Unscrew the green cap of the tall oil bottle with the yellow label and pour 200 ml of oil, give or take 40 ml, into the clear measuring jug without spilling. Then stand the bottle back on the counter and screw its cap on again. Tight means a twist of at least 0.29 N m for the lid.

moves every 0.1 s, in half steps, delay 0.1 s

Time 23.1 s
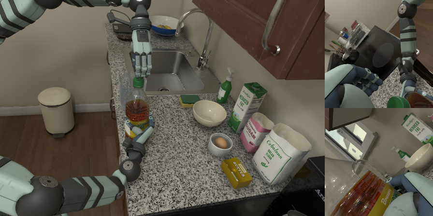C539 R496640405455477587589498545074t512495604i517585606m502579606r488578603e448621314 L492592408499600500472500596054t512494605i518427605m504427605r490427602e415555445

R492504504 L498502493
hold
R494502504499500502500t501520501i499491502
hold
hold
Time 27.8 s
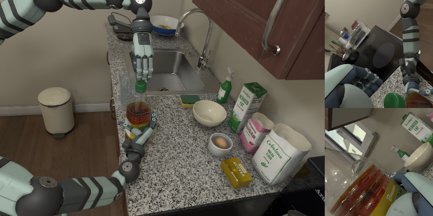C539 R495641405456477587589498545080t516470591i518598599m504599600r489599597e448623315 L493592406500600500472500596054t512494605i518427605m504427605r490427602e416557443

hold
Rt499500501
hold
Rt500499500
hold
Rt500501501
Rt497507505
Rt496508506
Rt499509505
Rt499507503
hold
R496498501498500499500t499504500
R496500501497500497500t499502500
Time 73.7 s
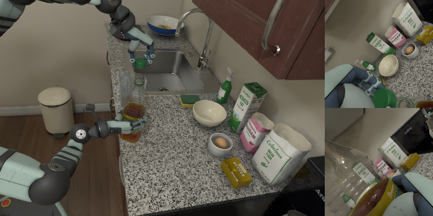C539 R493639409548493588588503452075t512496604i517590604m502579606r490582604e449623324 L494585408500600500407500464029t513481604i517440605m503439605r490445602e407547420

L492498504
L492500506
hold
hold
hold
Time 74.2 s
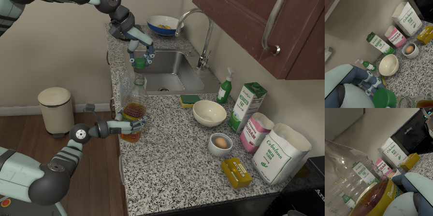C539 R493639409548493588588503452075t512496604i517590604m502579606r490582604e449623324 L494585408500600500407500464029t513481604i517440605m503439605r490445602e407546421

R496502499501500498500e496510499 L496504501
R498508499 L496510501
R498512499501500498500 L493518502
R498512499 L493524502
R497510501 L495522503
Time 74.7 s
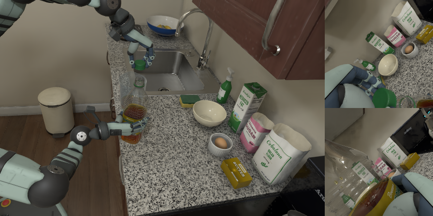C539 R493641409548492588588503452075t512496604i517590604m502579606r490582604e448625324 L494587408500600500407500464029t513481604i517440605m503439605r490445602e407546423

R497506501 L496514501
Ri498477504 L497506501
hold
hold
L497500503
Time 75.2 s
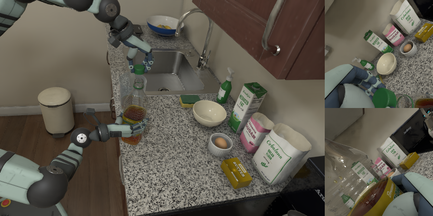C539 R493643409547492588588502453074t514496604i517587605m503579606r490582604e448626324 L493591408500600500407500464029t513481604i517440605m503439605r490445602e408546425

hold
L497500503
L497508501
L500516500
L501526498
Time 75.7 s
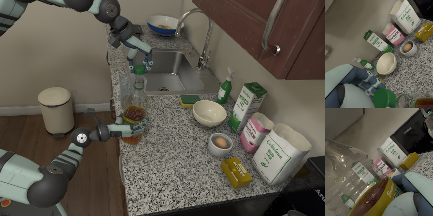C539 R493643409548492588588502452073t514496604i517587605m503578606r490582604e448626324 L493591408500600500407500464029t513481604i517440605m503439605r490445602e408546425

Rt503537498m501487498 L503532499
L500528500
L497518501
L497514501
L497514501t500479494
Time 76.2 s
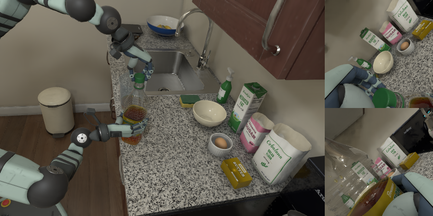C539 R493643409548492588588502452073t514496604i517586605m503578606r490582604e448626324 L494598407500600500407500464029t513481604i517440605m503439605r490445602e410548427

L497514503t501477493i500514496m501508498
L497516503t501473491i500515496m501509498
Rt502537498i499481504 Lt502470489i500517495
Lt503469488m501510497
Li499518495
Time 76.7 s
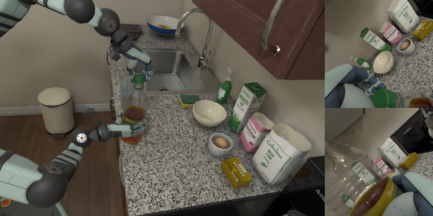C539 R493643409547492588588502452074t514496604i517587605m503578606r490582604e448626324 L494600408501600500407501464028t511481604i518441605m504439605r490445602e410548428

Lt503477493i499514496m500510497r500504499
Lt503480494i499514496m500509497
hold
L499496502t503479494
Lt504477493m500510497r500502499
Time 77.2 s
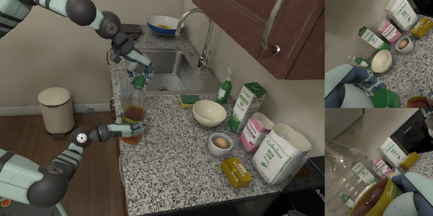C539 R493643409548492588588502453075t513496604i518590604m503578606r490582604e448626324 L494601408500600500407500464029t511481604i518441605m504439605r490446602e411549428

L499496502t504474491i498516495
Lt505471489i498518494m500511496
Lt504469488m501511496r500503499
Lt503476493i500514496m501509498r500501500
L497502501t501479494m501508498
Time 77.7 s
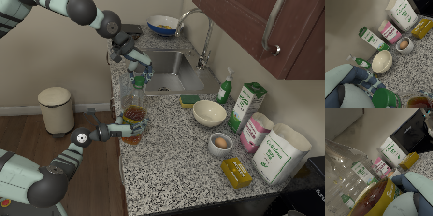C539 R493643409548492588588502453075t513496604i518590604m503578606r490582604e448626324 L494601408500600500407500464028t513481604i517441605m503439605r489447601e411549428

L497506501
R497504501500498500500 L497506501500504500500t502476493i499515496m501511497
R497504501500496500500 L497502501500508500500
R497502501500492500500 L497502501500514500500t501475492i499515496r500502500
R499502502499486502500 L497502503500520500500t501476492i499513496
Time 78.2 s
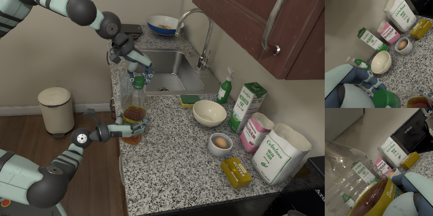C539 R493643409546492588589502454075t513496604i518590604m503578606r490582604e448625323 L494601407500600500406500466026t513481604i518443605m504440605r489447602e411549429

R501502503499480502500 L497502503500534500500t501474492i499514496
R500502500500472500500t504537498i497477504m501488498 L497502501499548502500t501471490i499516495m500512496r501503499
R502502501500462500500 L497502503497564501500t502468488i499518494m500513496r501504499
R501502503500454500500 L496502505498576499500t502466487
R501502503499450502500 L496502505498582499500
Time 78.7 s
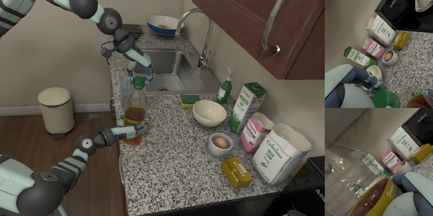C539 R493643408527492596596502473074t513496604i517588604m503579606r490582604e449619314 L494601407500600500400500503027t514481604i518443605m503440606r489448602e409547441

R501502503499448502500 L496502505500588500500t500466487
R501502503499448502500 L496502505500590500500
R501502504499448502500 L496502507498586499500
R499502504499452502500 L498502508498580499500
R499502504497458501500 L498502508500570500500
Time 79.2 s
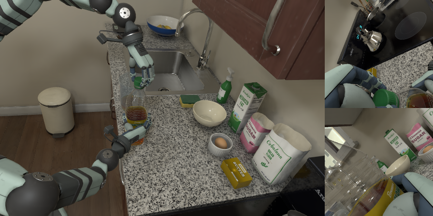C539 R494643409481492598598502519074t513497604i517588604m504579606r490582604e450611310 L494602408500600500431500573026t515481605i518443605m503441606r490449602e411552451

R497502503497466501500 L496500505500558500500t498467486
R495502503499476502500 L496500505500542500500
R492502504499484502500 L494500504500524500500
hold
Rm500486498 L495500503
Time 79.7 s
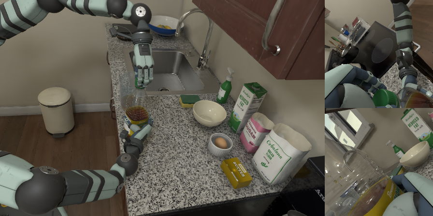C539 R494643408456493590590502544074t513497604i517588604m504579606r490582604e451612314 L494602408500600500471501596026t515481605i518443605m503440606r490449602e417559447

Lt497467486m501513495
hold
Lt498482495i500510498m501507498r500502499
L499500504t501500500i500500501m500501500r500501500
R491502503502502501500 L499498504502494501500t501500500i500499500m500499500r500499500
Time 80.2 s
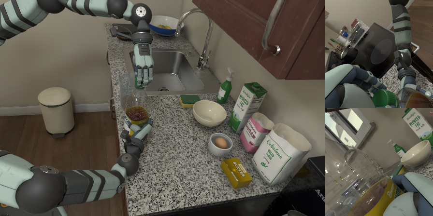C539 R494643408456493589589502545074t513497604i517588604m503579606r490582604e451612314 L494602408500600499472501596027t514481605i518443605m503440606r489448602e417559447

R491502503502510501500 L497500503502484501500t501500500
R489502501499518502500 L496500501500468500500t500500499i499499499m500499500
R489502501499528502500 L496500501500450500500m500499500r500499500
R489502501499538502500 L497500501500434500500t500504500i499495500m500495500r500495500e479480519
R489502501500546500500 L498498499500422500500t498508500i500491500m500492500r500488500
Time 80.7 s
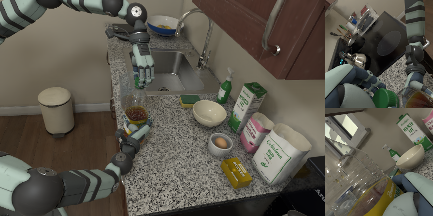C539 R493643409467492594594502533074t514497604i517588604m503579606r490582604e451611312 L494602408500600500451500587032t515484604i518440605m503438606r489447602e414555450

R490502499500550500500e494522492 L497498497502416501500t498511500i500487500m500490500r500488500
R492502499501554503500e495530503 L497498497503412499500t498507500i500491500m500494500r500487500
R492502498501556503500 L497500497503410499500t499503500i500496500m500498499
R490502497499554502500t506536498 L499498497500412500500t499499500i500501500
R490500499501548503500 L501498498500420500500r500498500
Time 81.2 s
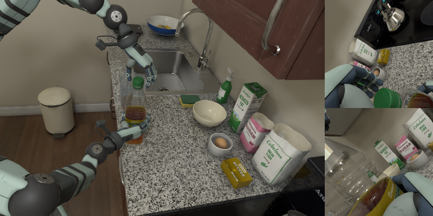C539 R493643409511492599599501489074t512497604i517588604m504579606r490582604e449615311 L494602408500600500404500527052t513494604i517428605m503429606r489431602e409548447

R491502501501544503500 L498500499501430498500
R494502500501536503500 L498498499501442498500
R494502500501526504500 L497498501500460500500
R494502500501518504500 L496500501502476501500
hold
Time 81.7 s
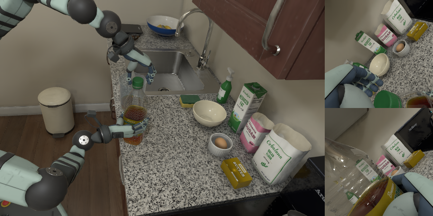C539 R493643409544492590590501456074t513497604i517588604m504579606r490582604e449624322 L494601408500600499405500468050t513492604i517429605m503429605r489429602e410548431

L496498501500498500500
hold
hold
hold
L497500501
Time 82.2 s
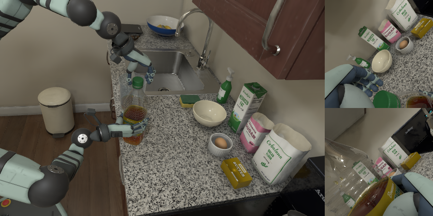C539 R493643409547492588588501453074t513497604i517588604m504579606r490582604e448625324 L494601408500600500407500464050t513492604i517429605m503429605r489429602e410549428

Rt507536498 L497502501
hold
hold
hold
L491498501t500496500i500503500m500503500r500503500e507506504
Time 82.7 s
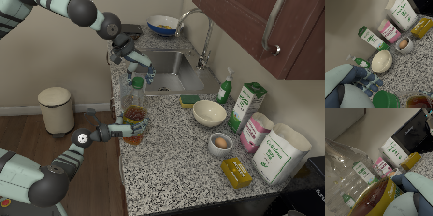C539 R493643409547492588588501453074t513497604i517588604m504579606r490582604e448625324 L494602408500600500407500464050t513492604i517429605m503429605r489429602e411549429

L487498500t500495500i500505500m500505500r500505500
L489500501t500495500
Lt500495500i500505500m500505500r500505500
Lt500496500i500505500m500505500r500505500
Lt500496500i500505500m500505500r500505500
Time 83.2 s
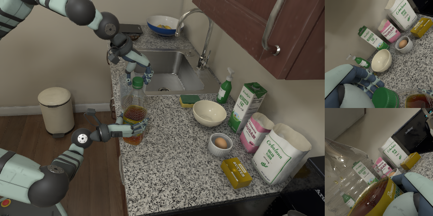C539 R493643409547492588588501453074t513497604i517588604m504579606r490582604e448625324 L493602408500600500407500464040t513487604i517434605m503434605r489434602e411549430

Lt500496500i500505500m500505500r500506500
Lt500496500i500505500m500505500r500506500
Lt499500500i500501500m501500500
R496502501501500503500 Lt501488498i500507499m500503499
R498502499501492503500 L497500501500508500500t502476493i500513496m500506498
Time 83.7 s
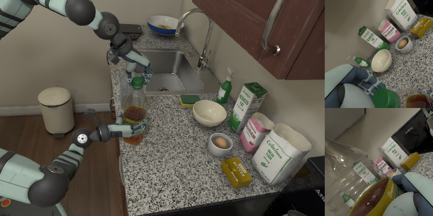C539 R493643409547492588588501453074t513497604i517588604m504579606r490582604e448625324 L493602408500600500407500464032t513484605i518439606m503439605r489443602e411549430

R498500499501482503500t507536498m499486499 L497500501500518500500t503468488i499518494m500509497
R501500498501470504500 L497498501500530500500t501478493i499514496m501508498
R503500499501458504500 L499498502500540500500t501480494i499514496m501510497r500503500
R503500499501448503500 L499498502498548499500i500515496
R504500501501442503500 L499500504498552499500t500480494
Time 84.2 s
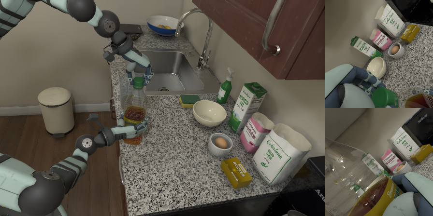C539 R493643409527492596596501473074t514497604i517587604m503579606r490582604e449618315 L493602407500600500401500484028t514480604i517440605m503438605r489444602e410548437

R504502501499440504500 L499500504498554499500
R504502501499440504500 L501500504500556500500
R503502503499444504500 L501500503500552500500
R503502505499450502500 L501500503498544499500
R498502506499462502500t504536498m500486498 L499500504498534499500
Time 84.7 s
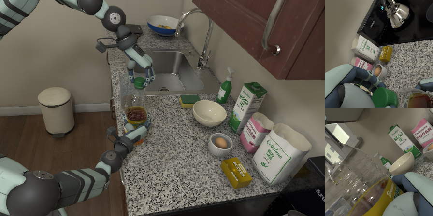C539 R493643408475492596597502526074t515497604i517587604m503579606r490582604e450611310 L494602408500600500406500533028t514480604i518440605m503438605r489446602e409549448

R496502505499474504500 L497500503500526500500
R494502504499486504500 L495500503500528500500
L495500503500532500500
R494502506499498502500 L497500503500534500500
L497500503498534499500
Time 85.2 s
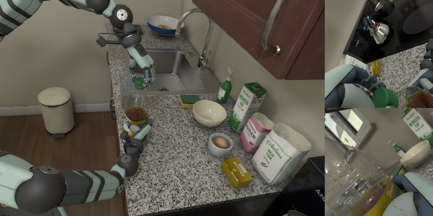C539 R494643408456492589589502545074t514497604i517587604m503579606r490582604e451613314 L494602408500600500419500559028t514481604i518441605m503439605r489446602e410551451

L497500503498532499500
L495500503500532500500
L495500503500532500500
Rt503536498i499479504 L495500503499532502500
L497500503500530500500
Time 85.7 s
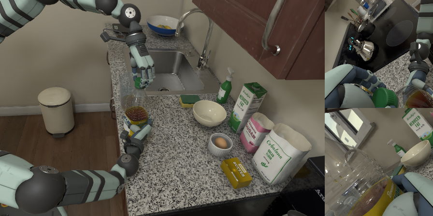C539 R494643408455492589589502545074t514497604i517587604m503579606r490582604e451613314 L494602408500600500441500581028t514481604i518441605m503439605r489446602e412554451

L497500503500528500500
L497500503500524500500t500477493
L497500503500520500500t500474492i499516496m501511497
L495498503500518500500t499471490i499518495
L496500501500516500500t499470488i499519494m501512496
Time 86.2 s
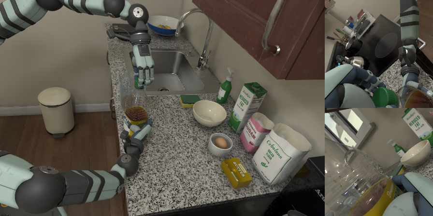C539 R494643408456492589589502545075t514497604i518589604m503579606r490582604e451613314 L494602409500600500462500593028t515481604i518441605m503439605r489446602e416558448

hold
Lt498470488
hold
hold
L497500503500510500500t496471489
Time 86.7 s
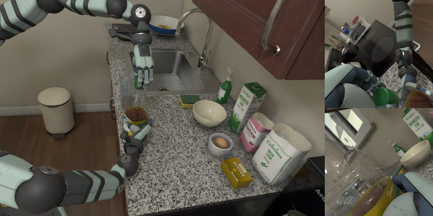C539 R494643408456492589589503545075t514496604i518589604m503579606r490582604e451612314 L494602408500600500468500595027t516480604i518441605m503439605r489446602e417559447

L497500503500522500500
L497500503500528500500
L495500503500528500500
L495500503500526500500
L495500503500524500500
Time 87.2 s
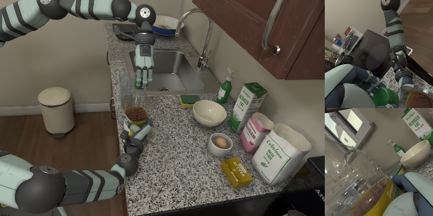C539 R494643408456492589590503544075t514496604i518589604m503579606r490582604e451612314 L494602409500600500485500599028t516480604i518441605m503440605r489446602e420563443

L495500503500518500500t494470488
hold
hold
Lt492470488
hold
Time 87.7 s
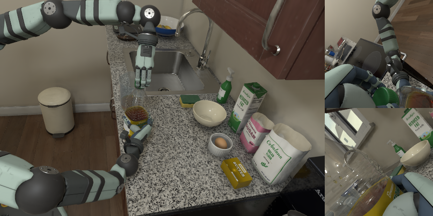C539 R494643408456492589590503544075t514497604i518589604m503579606r490582604e451612314 L494602409500600500496500600027t518480604i517441605m503440605r489446602e423568440

hold
Lt490470488
hold
L491500503
Rt502535498i497477504m501487499 L489500503
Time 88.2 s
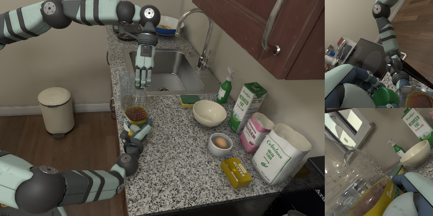C539 R494643408456492590590503544075t514497604i518589604m503579606r490582604e451612314 L494602409500600500496500600027t517481604i517441605m503440605r489446602e423568440

hold
L493500502500504500500
Lt490470488m502511496
R494502504500496500500 L495500503500502500500
R494502504500488500500 L493500502500498500500
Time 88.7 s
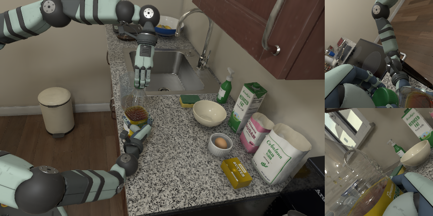C539 R494643408456492590590503544074t514497604i518588605m504579606r490582604e451612314 L494602409500600500497500600027t516480604i517441605m503440605r489446602e423567440

R496502507500478500500 L493500502500494500500
R498502508499472502500 L493500502500494500500
R496502507499470502500 L493500502500494500500
R495502509499470502500 L493500502500496500500t490470487
R495502509499470502500 L495500503500498500500
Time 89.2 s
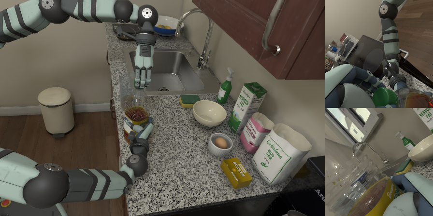C539 R494643408442493581581502559074t513497604i518588605m504579606r490582604e451618320 L494602409500600500490500600028t515481604i517441605m503440605r489446602e421564442

R494502506499474502500 L495500503500498500500
R491504503499480502500t505535498m500486498
L491498501500502500500
Lt489471487
hold
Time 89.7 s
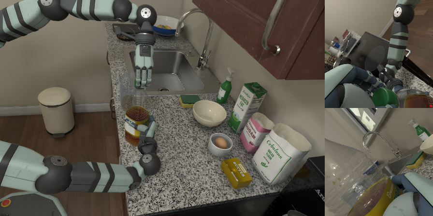C539 R494643409429493570570502571074t513497604i518588605m504579606r490582604e448627332 L494602409500600500486500599027t515480604i517441605m503440605r489446602e420563443

hold
Lt495485496i500510498m501506499
Lt501500500i500500501m500501500
L496498501i500499500m500499500r500499500
R489502501499496502500t506535498 Lt499501500
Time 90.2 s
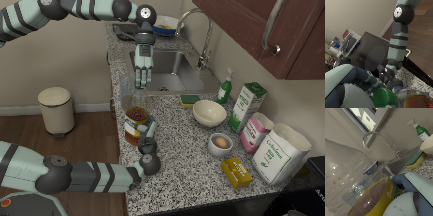C539 R494643409429493570570502571074t513497604i518588605m504579606r490582604e448627332 L494602409500600500486500599029t516481604i517440606m503439605r489446602e420563444

Li500500499m500499500r500498500
Lt498501500i500500499r500498500
R489502503 L493500502t498505500i500496500m500495500r500494500
Lt498510500i500492500m500491500r500488500
Lt498510500i501490500m500489500r500489500
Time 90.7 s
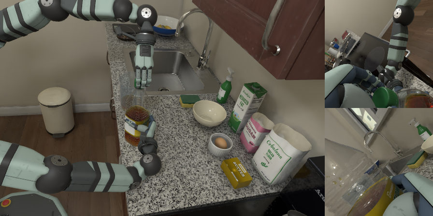C539 R494643409428492569569502572074t513497604i518588605m504579606r490582604e448627333 L494602409500600500487500599034t515483604i517437605m503436605r489443602e420563443

Lt498506500i501494500m500494500r500490500
Lt499502500i500499500m500499500
Li500501500m500502500
R491502503499504502500 L494500500498492499500
R491500503499512502500 L494500500498478499500m500502500
